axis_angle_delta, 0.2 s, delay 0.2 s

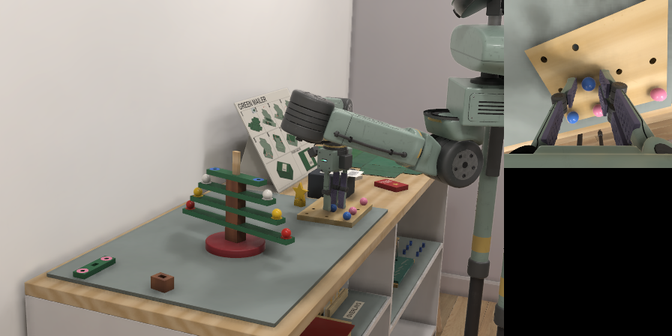R 477 -232 49, 0 0 -100, -64 -77 0, 33. Base. Camera 542 1618 585, 8 -97 -24, -100 -9 2

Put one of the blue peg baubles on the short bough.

position: 0.0 0.0 -0.6; gripper: 1.1
base: 0.0 0.0 0.0
